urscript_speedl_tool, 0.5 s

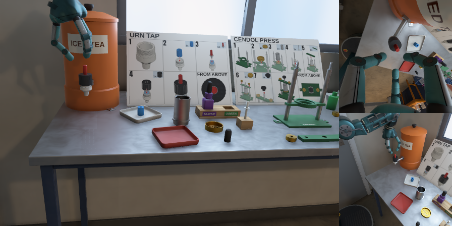R -251 119 810, 25 97 5, 94 -26 20, 45, tips 0 -32 152, 26 15 151, -26 15 151. Base. Camera 334, 2 34 94, 100 -5 0

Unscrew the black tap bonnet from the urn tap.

speedl(in_tool([0.023, 0.003, 0.035, 0.13, 0.03, -0.06]), a=5)
rq_move(166)
set_thumb([0.000, 0.000, 0.000])
set_index([0.000, 0.000, 0.000])
set_middle([0.000, 0.000, 0.000])
set_base([0.000, 0.000, 0.000])
